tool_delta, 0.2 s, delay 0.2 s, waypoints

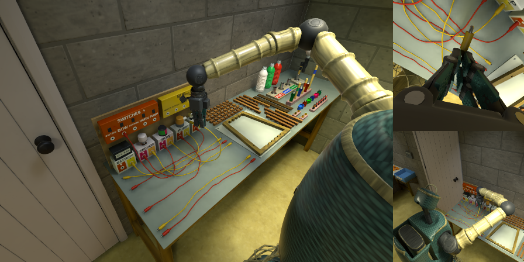R 20 561 757, 7 100 -4, 44 0 90, 6. Camera 762, 0 63 78, 100 -1 0

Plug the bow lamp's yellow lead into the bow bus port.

R509562485501500521495
